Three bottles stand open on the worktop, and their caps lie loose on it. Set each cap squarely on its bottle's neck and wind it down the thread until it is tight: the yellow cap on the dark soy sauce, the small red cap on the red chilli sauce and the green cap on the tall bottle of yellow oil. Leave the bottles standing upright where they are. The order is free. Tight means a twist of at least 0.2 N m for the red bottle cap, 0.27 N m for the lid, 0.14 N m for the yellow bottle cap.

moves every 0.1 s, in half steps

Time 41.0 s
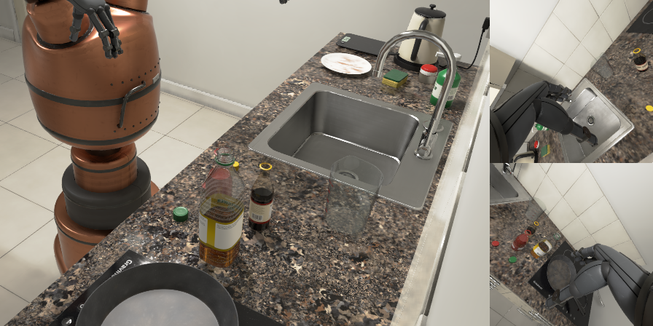C535 R442583460500600501589500454081t513490603i518589604m503590605r489590602e375510526 L519583550499600500411499546081t513510603i518411604m503411605r489410602e457511624

hold
R500504500 L500502500
R500514500e500514500 L500512500e500514500
R500526500e500530502 L500528500e500530500
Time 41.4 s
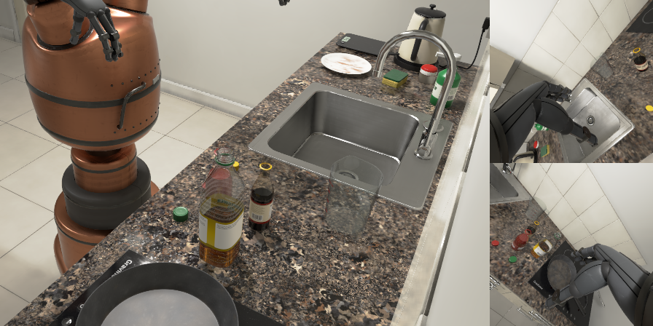C535 R442586460500600501589500454081t513490603i518589604m503590605r489590602e375511526 L519585550499600500411499546081t513510603i518411604m503411605r489410602e457512623

R500540502e500542502 L500540502e500542500
R500548500e500544500 L500548500e500544498
R500554500e501544496 L500554500e501544496
R500548500e500542498 L498548500e500542498
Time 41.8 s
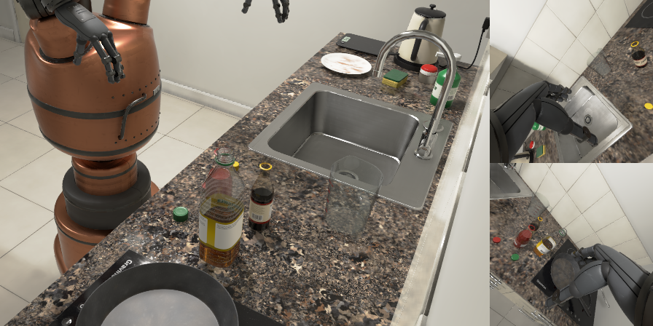C535 R442597460500600501589501454081t513490603i518589604m503590605r489590602e375520525 L519596550499600500411499546081t513510603i518411604m503411605r489410602e457521623

R498542500e500542500 L498542500e500542500
R500538502e500542502 L500540502e500542502
R500538502e500542502 L500540502e500542500
R500542500e500542500 L500542502e500542500
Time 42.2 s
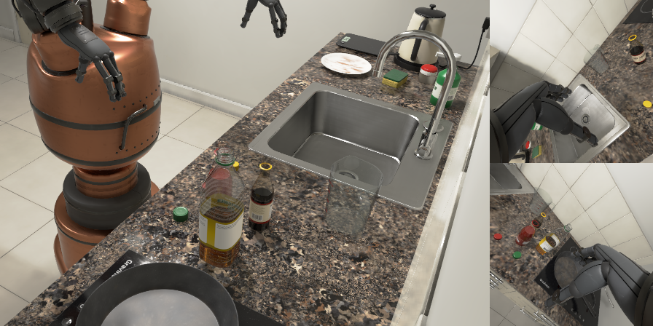C535 R442605460500600501589500454081t513490603i518589604m503590605r489590602e375530525 L519605550499600500411499546081t513510603i518411604m503411605r489410602e457531623

R500540500e500542500 L500540500e500542500
R500542500e500542500 L500542500e500542500
R498540500e500542500 L500540500e500542500
R500540502e500542500 L500540500e500542500
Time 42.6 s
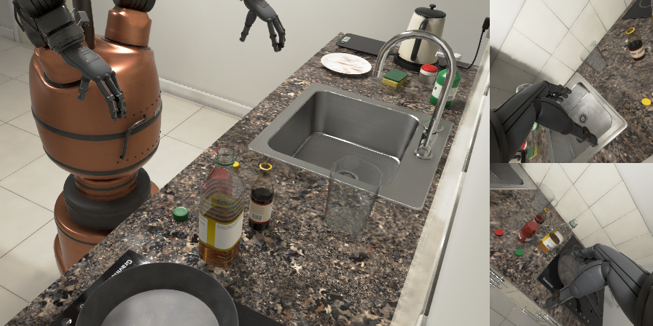C535 R442615460500600501589500454081t513490603i518589604m503590605r489590602e375539525 L519614550499600500411499546081t513510603i518411604m503411605r489410602e457540623

R500532502e499540504 L500532500e500542502
R500522500e499534504 L500522500e499534504
hold
hold
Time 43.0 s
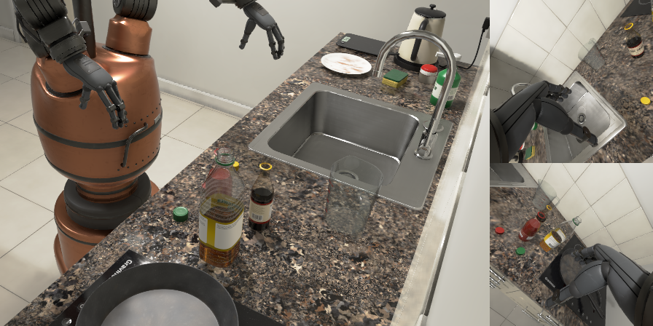C535 R442618460500600501589500454081t513490603i518589604m503590605r489590602e375545526 L519618550499600500411499546081t513510603i518411604m503411605r489410602e457547624

hold
L500502502
hold
hold
Rr500498500
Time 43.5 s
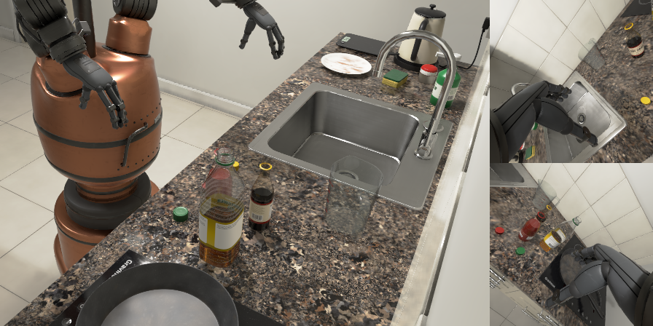C535 R442618460500600501589500454081t513490603i518589604m503590605r489590602e375545526 L519618550499600500411499546081t513510603i518411604m503411605r489410602e457546624

Ri501500500m501500500r500479500
Ri502500500r501454487
Rm502500500r502450465
Rr502466454
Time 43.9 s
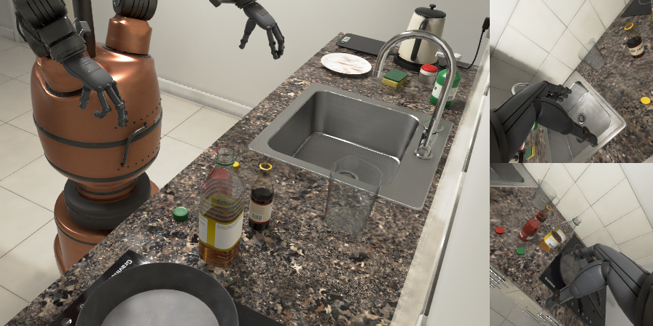C535 R442618460500600501589500454081t513490603i520589604m505590605r491539580e375545526 L519618550499600500411499546081t513510603i518411604m503411605r489410602e457546624

Rr501489468
Rr501498485
Rr500500495
hold
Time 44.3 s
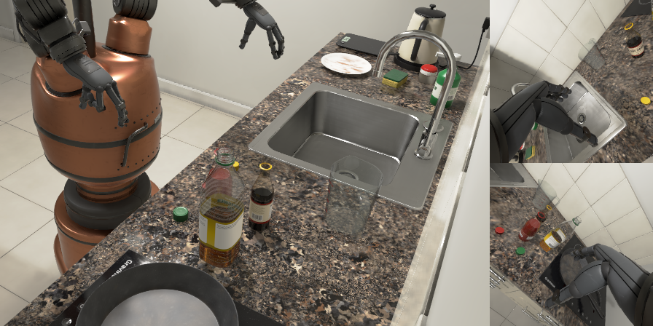C535 R442618460500600501589500454081t513489603i520589604m505590605r492534556e375545526 L519618550499600500411499546081t513510603i518411604m503411605r489410602e457546624

Rr500500499 Lt500503499i500496498m500498499
Lt500510495i500489494m500492496r500495498
Lt499516491i500484491m500488493r500490494
Lt499517488i500483489m500482488r500482488
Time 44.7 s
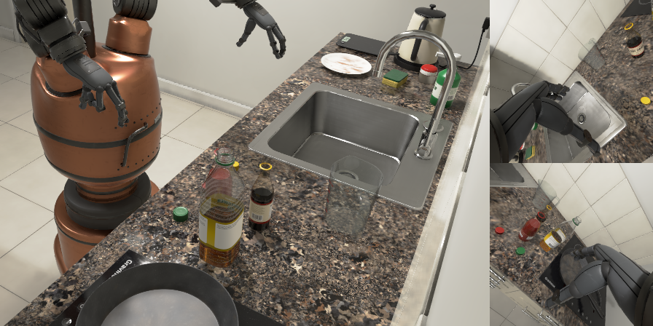C535 R442618460500600501589500454081t513489603i520589604m505590605r492534556e375545526 L519618550499600500411499546081t512522598i518402600m503402600r489403599e457546624

Lt498512490i500486489r500487490
Lm500491493
Li500495494m500496496r500494495
Lt500501499
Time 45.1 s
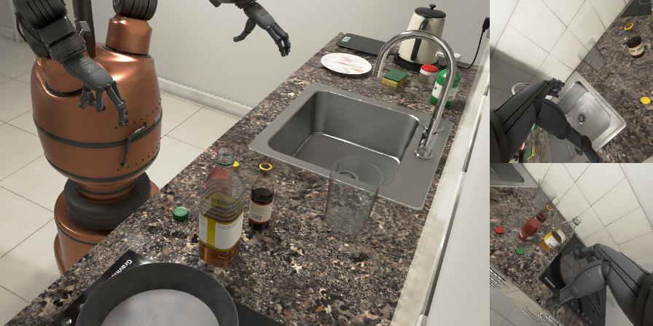C535 R442618460500600501589500454081t513489603i520589604m505590605r492534556e375545526 L519618550499600500411499546081t511531590i518391591m503390592r489392590e457546624

R504504507500496500500t500506501i500492501m500493500 L503506495495500503500t502497503i500510507m500508506r500507506
R530518530500484500500t500512501i500485501m500488500 L517530473479498511500t502489508i500513509m500512509r500512509
R557532553500472500500t500513501m500488500 L532554454461496517500t502489508i500513509m500512509r500512509
R571542564500466500500t500512500i500489500m500488500 L540568444452496521500t501491507i500512508m500512508r500513508
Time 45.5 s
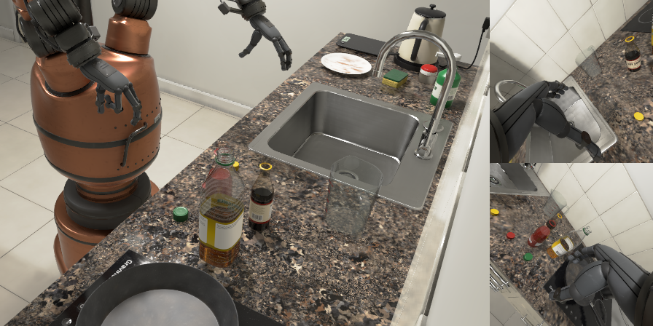C535 R450623467500600501594500467062t513501605i520575605m505578605r492534556e377546524 L523626543491598481411500545081t513522597i518403599m503401600r489401597e462549621

R572544567500466500500t500511500i500496500m500488500 L539570440449496523500t500495503i500511506m500512506r500512506
R568544566500466500500t500506500i500495500m500495500 L539570441448496520500t500497502i500513505m500512504r500513504
R568546566500464500500t500505500i500496500m500495500 L539570441446494518500t500496502i500508503m500512502r500511501
R570546566500464500500t500505500i500497500m500499500r500500499e533524459 L539572441447494516500t500494504i500504501m500503501r500505500
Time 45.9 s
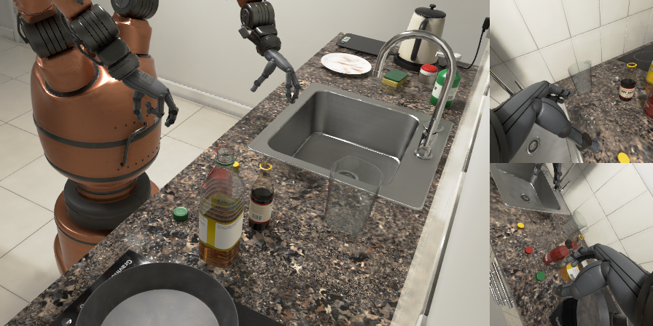C535 R464633482499600500600501493047t513509605i520569605m505569605r492534556e383549518 L531641529479581446409503541081t513516601i517417606m503415605r489416602e480563620

R568548566500464500500t501514499i500494500m500493499r500500498 L537574439445494514500t500492504i500500499m500505500r500503500
R567550564500464500500t500505500i500497500m500497500r500500499 L537574439443494513500t500488503
R568550566500464500500t500497500i501500500m500499500r500500501 L537572439443492513500t500493502i500501499m500503500
R569550564500464498500i500502500m500502500 L537572439444492511500e556676497
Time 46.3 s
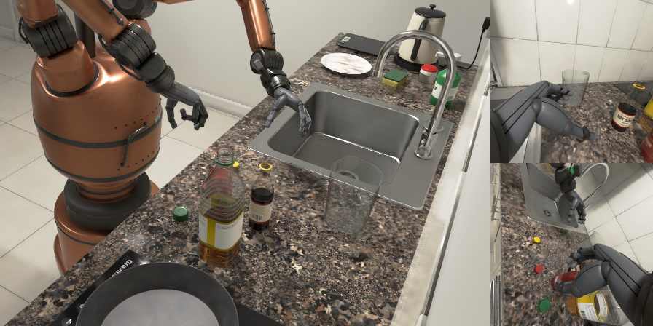C535 R479644496499600500598501519039t513514604i520566605m505566605r492534555e392555509 L539656515476551418406510533075t513506604i517418605m503418605r489418602e498592621

R567552564500464498500m500502500 L535572439444492509500t500497501i500501500m500501500e534696486
R564554561500464500500t500498500i500501500e538526478 L533568440447492508500t500497500m500501500e507696471
R563556563500464500500 L530562452455490506500m500499500e482664455
R563560563500464500500 L515540473475494502500m500499500e480594464
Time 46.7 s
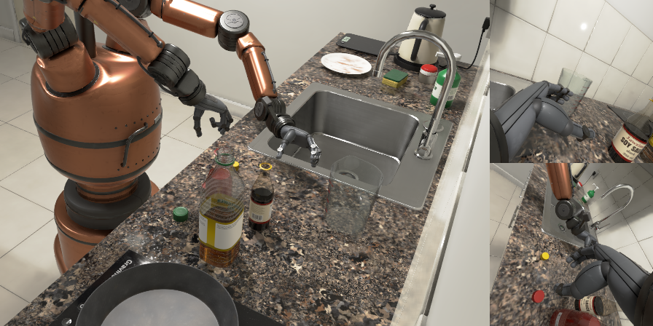C535 R493656510499600500589500545044t513511604i520568605m505567605r492534556e407565503 L546668503480519404404515523072t513503604i517419605m503418605r489418602e501631616

R562560558500466500500 L502512490
R558566557500466500500 L498500500498500500500
R553572552500466500500
R540574539499468498500 L500500500
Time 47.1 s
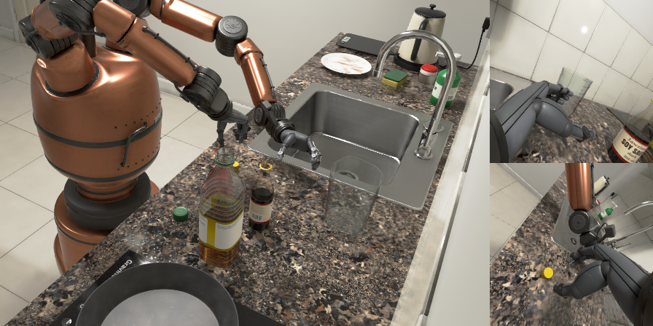C535 R505671521499600500575500566044t513511604i520568605m505567605r492534556e423580501 L546669503480517404404515523072t513503604i517419605m503418605r489418602e500635614

R525568525499472498500
R511538513500484500500
hold
hold
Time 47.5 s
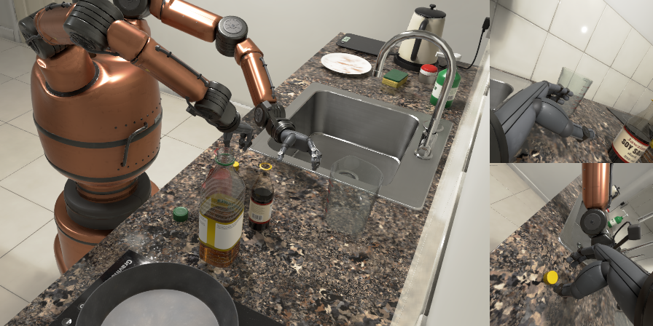C535 R508678524500600500568500574044t513511604i520568605m505567605r492534556e430589500 L546669503480518404404515523072t513503604i517419605m503418605r489418602e500634614

R498498500
hold
hold
R498514500
R499538498
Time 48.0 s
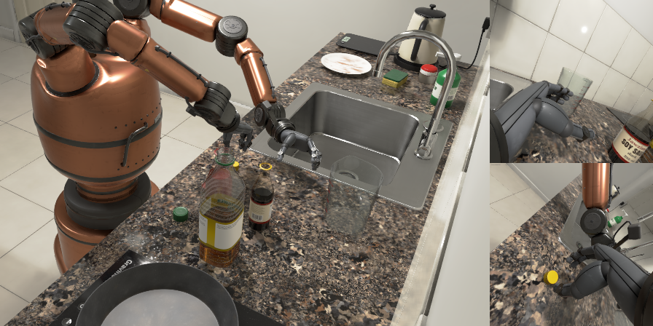C535 R507679524500600500568500573044t513511604i520568605m505567605r492534556e430589500 L546669503480518404404515523072t513503604i517419605m503418605r489418602e500634614

R497550495
R499546498
R498534500
R498522501
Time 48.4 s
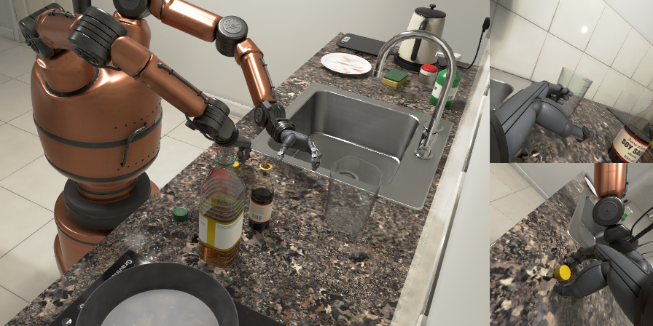C535 R507688523500600500568500573044t513511604i520568605m505567605r492534556e431596498 L546669503480518404404515523072t513503604i517419605m503418605r489418602e500634614

R500512500 L500498500
hold
hold
Rt500502500i500499500m500499500
R502500500t500512500i500488500m500488500
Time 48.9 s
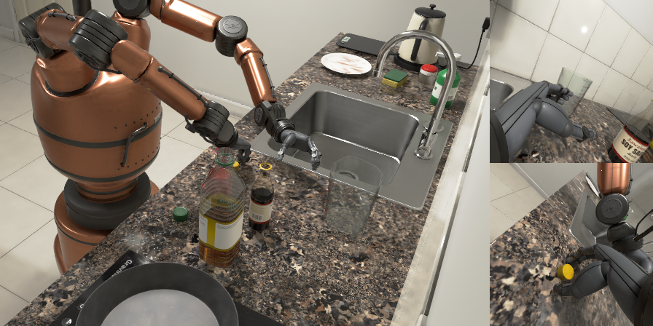C535 R507690523500600500568500573044t513511604i520567605m505567605r492534556e432597498 L546669503480518404404515523072t513503604i517419605m503418605r489418602e500634614

R503498503t500512500
Rt500512500i499487500m500488500
Rt500503499i499498499m500498499
R500498500t501511497i499494498m500495498r500500498
